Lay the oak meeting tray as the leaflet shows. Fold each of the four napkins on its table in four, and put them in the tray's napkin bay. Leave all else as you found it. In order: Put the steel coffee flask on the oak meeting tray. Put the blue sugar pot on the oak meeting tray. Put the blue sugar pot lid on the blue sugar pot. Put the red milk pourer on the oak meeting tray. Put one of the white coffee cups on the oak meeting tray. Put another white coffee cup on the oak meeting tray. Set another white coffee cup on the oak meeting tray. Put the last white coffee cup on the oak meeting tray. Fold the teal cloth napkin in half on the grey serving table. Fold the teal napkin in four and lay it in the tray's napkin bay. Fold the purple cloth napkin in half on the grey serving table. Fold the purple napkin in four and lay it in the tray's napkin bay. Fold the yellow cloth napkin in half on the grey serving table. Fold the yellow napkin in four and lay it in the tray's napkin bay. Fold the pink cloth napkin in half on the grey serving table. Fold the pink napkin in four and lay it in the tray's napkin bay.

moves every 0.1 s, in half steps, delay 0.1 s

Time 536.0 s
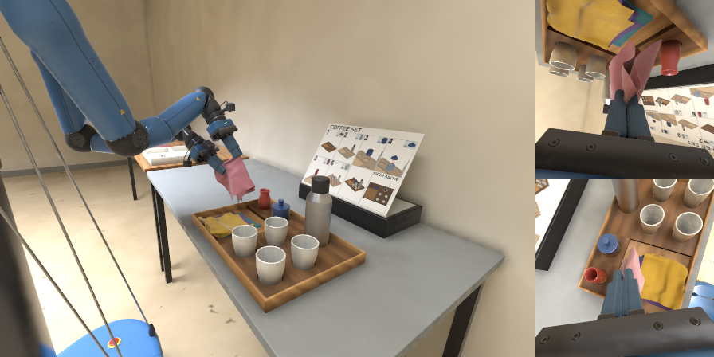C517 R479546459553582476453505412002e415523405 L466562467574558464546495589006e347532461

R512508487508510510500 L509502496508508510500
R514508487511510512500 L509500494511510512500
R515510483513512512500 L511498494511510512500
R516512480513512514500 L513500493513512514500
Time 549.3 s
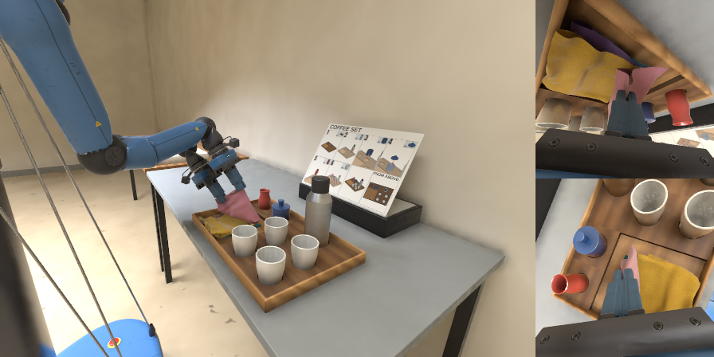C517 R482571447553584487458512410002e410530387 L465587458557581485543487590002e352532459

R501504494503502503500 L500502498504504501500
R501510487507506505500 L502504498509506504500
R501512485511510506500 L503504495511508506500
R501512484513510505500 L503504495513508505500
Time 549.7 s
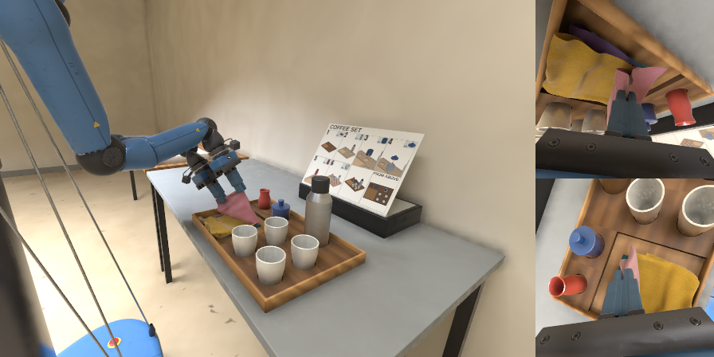C517 R482573445549586489453515413002e409530386 L466588457555583487547483587002e354532459

R500514482517510504500 L501504496515510505500
R498514480519510504500 L501504494517510504500
R495512478521510502500 L498502492521510504500
R491514477523510501500 L496500493525512501500
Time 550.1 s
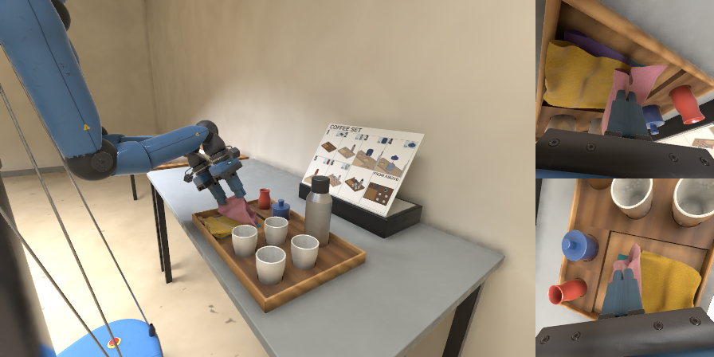C517 R482576442546588496447524419002e408531381 L466589456551586493553475581002e356531459

R488514474524512499500 L494498493526512498500
R486512474526512498500 L494498491526510498500
R484514475526510497500 L492498490526510498500
R482514475526510497500 L492498490528510496500
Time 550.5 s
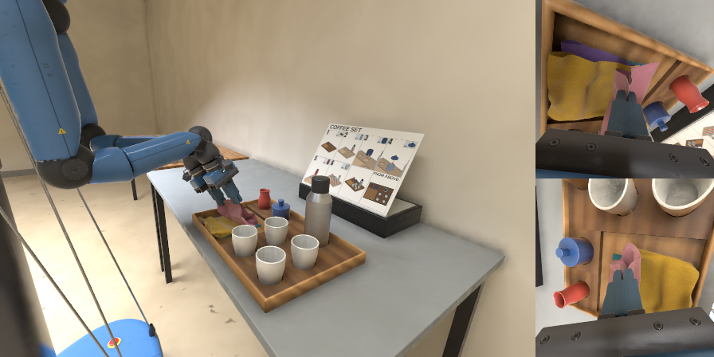C517 R480579436547588509441539429002e401533372 L465588455552585506559460570002e355531457

R482516475526510497500 L492500490526510497500
R483516479526510497500 L489502488524510497500
R483518479524508497500 L489504488522510497500
R483520479520506498500 L489504488522508497500
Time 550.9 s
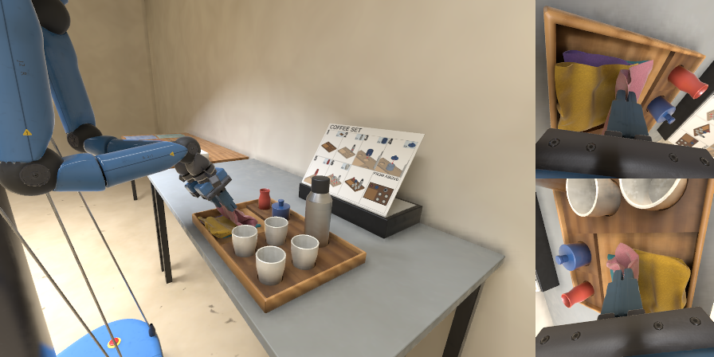C517 R476583431550583522437553443002e392532362 L463589452555582518563446556002e353532456

R484518481518506496500 L489506488520506498500
R484518485515506495500 L490508490518506496500
R485518489513504495500 L490506492513504495500
R488516490513502495500 L491506494511504496500
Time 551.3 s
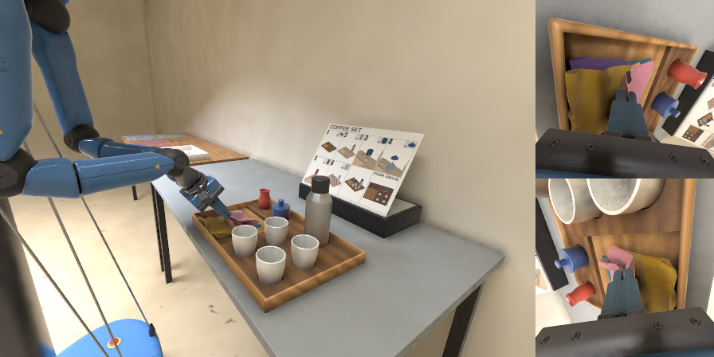C517 R472587427554579530437562453002e384531355 L460590450558577527564437544002e351532455

R488514490509502496500 L491506494512502497500
R490512492508502498500 L491506494510502500500
R491512494 L493506495506502501500
R492512493504500499500 L493508497504500499500
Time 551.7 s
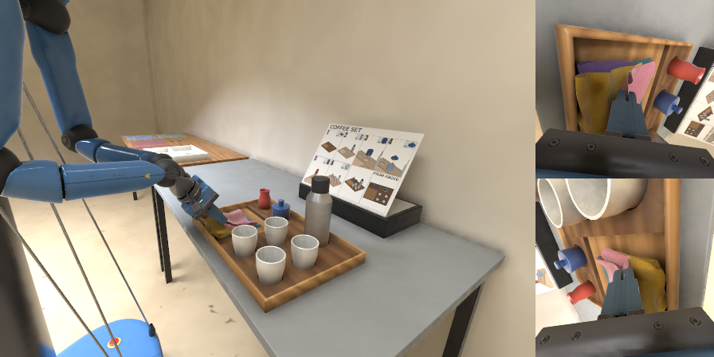C517 R470591425556575535437566459002e380530351 L458592448559574532564433538002e349532455

R493512495 L495508497504500499500
R495508497 L495506497
R498504498
hold
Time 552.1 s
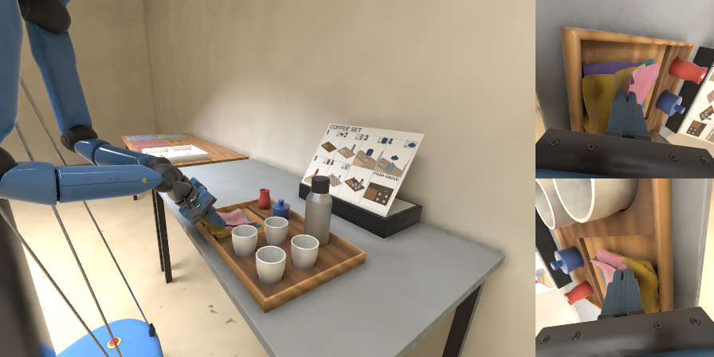C517 R469592424556574536438567459002e379529350 L457593448560573533563432537002e349532455

hold
hold
R500498500500500500518 L500500500500500500518
hold
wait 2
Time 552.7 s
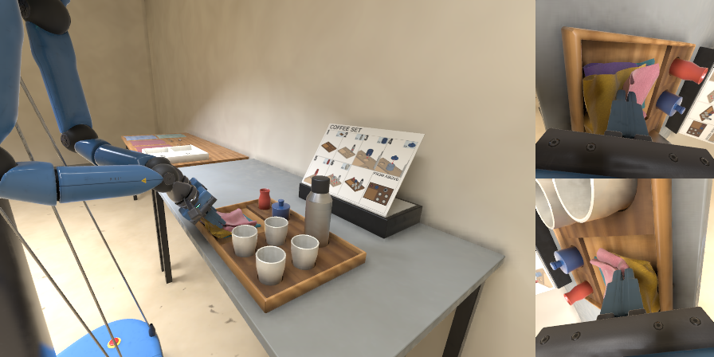C517 R469592425556574536438567459010e379529350 L457593448560573533563432537002e349532455

hold
hold
hold
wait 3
R495494497500500500488 L493492495500500500489
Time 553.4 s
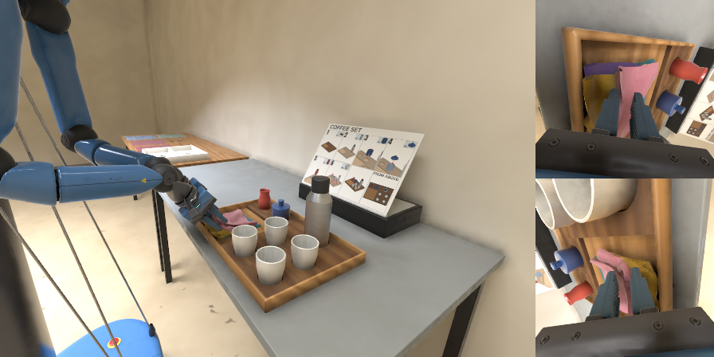C517 R469592424556574536438567459020e379529350 L457593448560573533563432537020e349532455

R488486492500500500495 L486484493500500500497
R484480491 L482478492
R483478489500500500504 L481476490500500500506
R483478489498500502500 L479474490499500504500
